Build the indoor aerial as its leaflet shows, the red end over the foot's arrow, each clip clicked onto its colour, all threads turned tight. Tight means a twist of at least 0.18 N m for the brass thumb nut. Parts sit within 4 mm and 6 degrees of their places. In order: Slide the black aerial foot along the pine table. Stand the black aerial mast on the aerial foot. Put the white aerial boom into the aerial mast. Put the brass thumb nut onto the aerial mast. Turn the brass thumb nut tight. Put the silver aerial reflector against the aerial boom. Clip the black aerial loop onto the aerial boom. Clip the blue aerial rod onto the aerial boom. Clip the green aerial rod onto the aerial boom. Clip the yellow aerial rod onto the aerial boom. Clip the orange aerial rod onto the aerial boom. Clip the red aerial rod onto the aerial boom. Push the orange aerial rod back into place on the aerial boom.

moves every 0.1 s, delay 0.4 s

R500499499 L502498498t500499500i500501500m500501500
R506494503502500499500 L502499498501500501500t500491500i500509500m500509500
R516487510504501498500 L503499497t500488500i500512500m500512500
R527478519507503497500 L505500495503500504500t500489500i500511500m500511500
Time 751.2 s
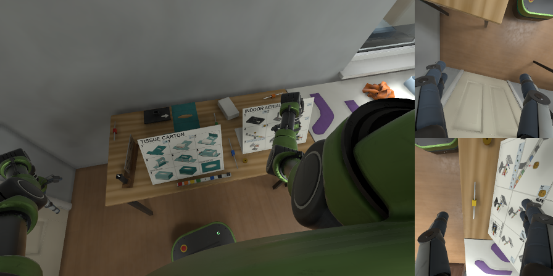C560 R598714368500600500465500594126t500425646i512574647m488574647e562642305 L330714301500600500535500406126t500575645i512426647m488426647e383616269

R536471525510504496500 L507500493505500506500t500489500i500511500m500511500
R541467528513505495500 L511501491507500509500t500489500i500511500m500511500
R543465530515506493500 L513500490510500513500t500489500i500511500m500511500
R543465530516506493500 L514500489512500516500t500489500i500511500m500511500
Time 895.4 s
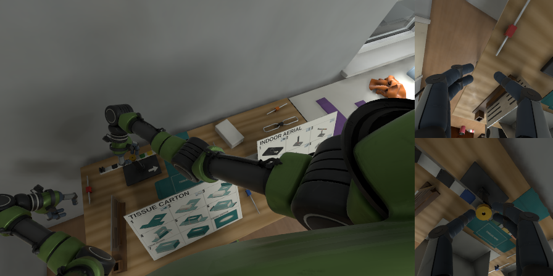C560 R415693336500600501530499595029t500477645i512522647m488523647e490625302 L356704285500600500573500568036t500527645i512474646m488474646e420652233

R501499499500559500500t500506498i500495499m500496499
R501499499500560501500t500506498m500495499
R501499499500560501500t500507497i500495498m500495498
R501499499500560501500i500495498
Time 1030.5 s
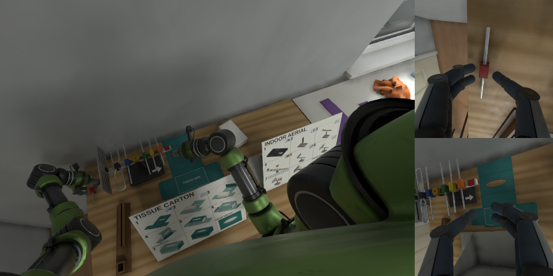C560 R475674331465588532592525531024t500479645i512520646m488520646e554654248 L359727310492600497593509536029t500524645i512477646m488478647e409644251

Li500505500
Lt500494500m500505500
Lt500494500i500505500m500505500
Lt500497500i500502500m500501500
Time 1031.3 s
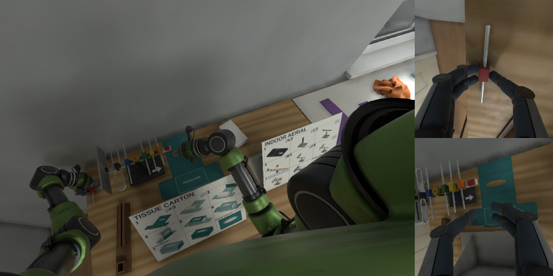C560 R475674331465588532592525531024t500479645i512520646m488520646e554654248 L359729310492600497593509536016t500517646i512483647m488484647e409644252

L501491500
L501485500
L502482500
L502483499
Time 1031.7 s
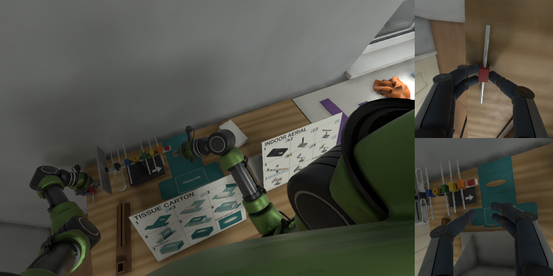C560 R475674331465588532592525531024t500479645i512520646m488520646e554654248 L359729310492600497593509536014t500516645i512484646m488485646e409644252

L502488499
hold
hold
hold
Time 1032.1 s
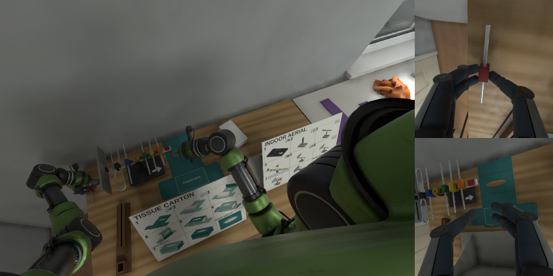C560 R475674331465588532592525531024t500479645i512520646m488520646e554654248 L359726310492600497593509536014t500516645i512484646m488485646e410645251

R504490495 L490492494
R508482488 L478486486
R517488474 L462479477
R523500462 L453477471
R524510460 L446475467
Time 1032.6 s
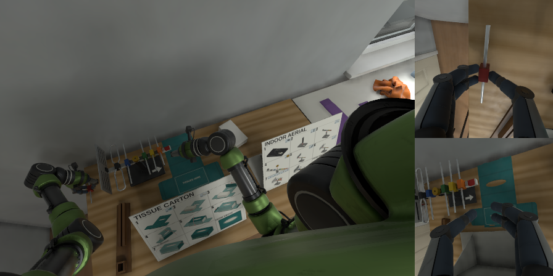C560 R475674331465588532592525531024t500479645i512520646m488520646e554654248 L359723310492600497593509536014t500516645i512484646m488485646e410645250

R520511467 L444474465
R513508480 L444471465
L447468469500499502500
L458462480502497508500
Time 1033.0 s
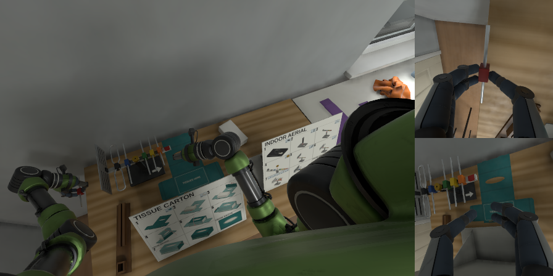C560 R479671325465588532592525531024t500479645i512520646m488520646e557653241 L349718304492600497593509536014t500516645i512484646m488485646e405643249

L473457494504494513500
L499454510506493517500
L522453521507493517500
L540454528507493515500
